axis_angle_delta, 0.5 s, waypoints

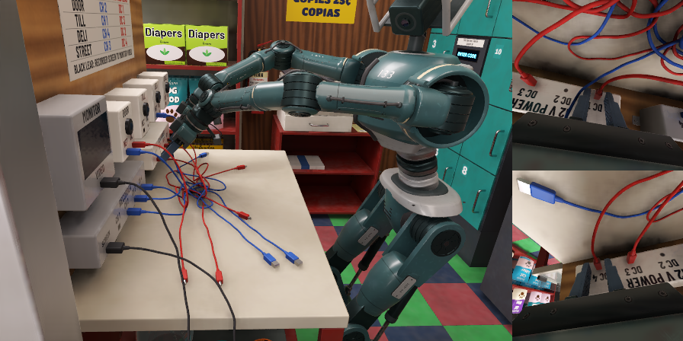R 693 -206 89, 58 -1 -81, 2 100 0, 26. L 696 -27 86, 66 -2 -75, 1 100 -1, 26. Base. Camera 516 964 456, -8 -92 -38, -100 7 4

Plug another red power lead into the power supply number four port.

right position: -1.6 -0.1 2.4; rotation: 0.02 -0.03 -1.00 0.5
left position: -2.4 1.2 2.8; gripper: 2.6
base: 0.0 0.0 0.0
